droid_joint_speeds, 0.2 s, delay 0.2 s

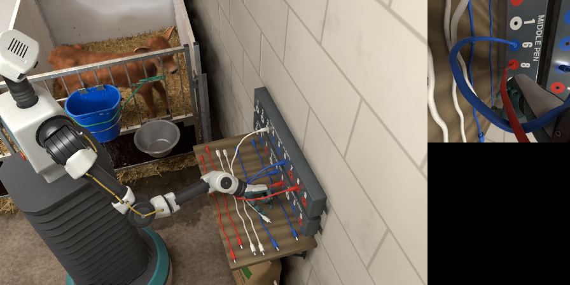R joints 14 31 73 -10 -45 -9, 506 -590 53, 2 -72 -70, 100 3 0, 11, tips 15 28 124, 15 66 126, 6 44 74, -10 40 66, -21 39 60. Torso joints 427. Base. Camera -127 -1137 1350, 40 54 -74, 76 -64 -5

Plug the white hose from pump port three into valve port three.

[0.10, -0.09, -0.21, -0.14, 0.15, 0.00, 0.88, 0.000, 0.000, 0.000, 0.000, 0.000, 0.000, 0.000, 0.000, 0.000, 0.000, 0.000, 0.000, 0.000, 0.000, 0.000, 0.000, 0.000, 0.000, 0.00]
